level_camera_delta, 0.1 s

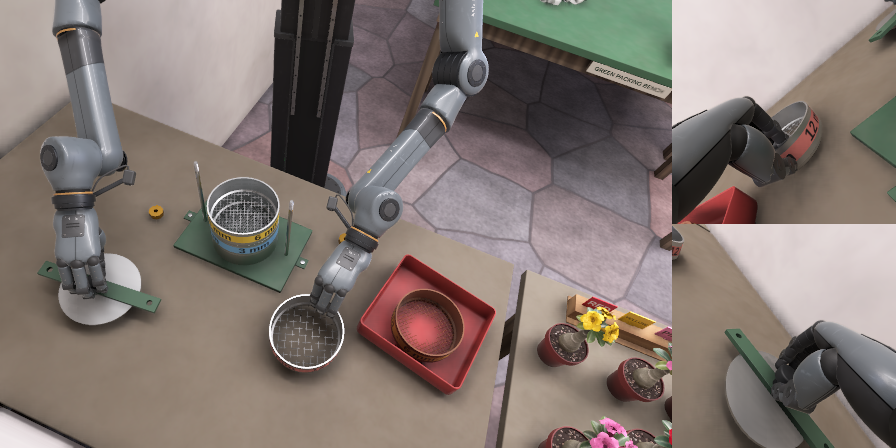R -325 775 373, 4 97 -26, 20 -26 -95, 21, tips 16 31 122, 25 65 125, 6 70 125, -14 61 121. L 84 794 363, -17 94 -30, 44 35 83, 3, tips 17 -32 123, 24 -51 125, 6 -51 124, -13 -54 122. Base. Camera 1639, 12 82 57, 99 -14 0

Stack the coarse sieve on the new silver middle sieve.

R500497501500500500485t506535483i498476490m500485495r500500500 L500489501500500500497t505464482i498522489m500510495r500506497 B500500500
